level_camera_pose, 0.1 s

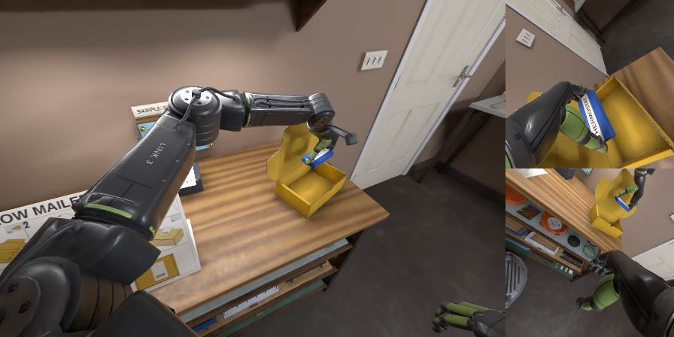R 361 460 54, 0 100 2, -32 -2 95, 63, tips 15 8 125, 21 86 125, 4 86 125, -13 86 121, -27 88 109. L 227 401 546, -12 98 14, -77 0 -64, 96, tips 15 15 122, 21 -107 124, 4 -105 126, -12 -104 122, -28 -101 104. Base. Head 31 40. Camera 592, 0 64 76, 100 0 0
R590615264500600502468498595063t500500500i500500500m500500500r500500500l500500500 L557600387488598514423500436096t500500500i500500500m500500500r500500500l500500500 B500500500 E500500

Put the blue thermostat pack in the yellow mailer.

R590615264499600501468498595063 L558611388488598514425501434091t499480504i500512504m500506501r500504501
